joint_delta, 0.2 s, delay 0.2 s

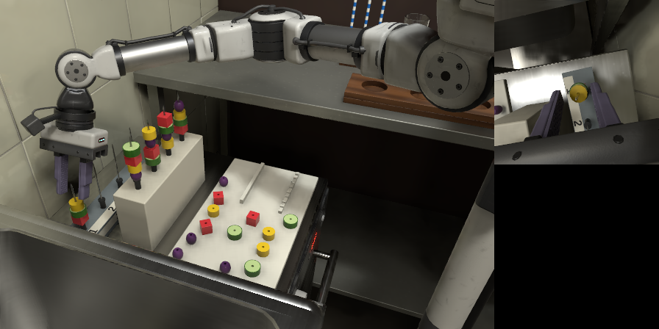R joints 6 81 -91 74 99 -73 -53, 728 392 136, -17 33 -93, 89 46 0, 37. Torso joints 664. Base. Camera 54 607 664, 57 -57 -59, -70 -71 1

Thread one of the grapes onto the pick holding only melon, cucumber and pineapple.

R538585541586549457602494 T497 B500500500
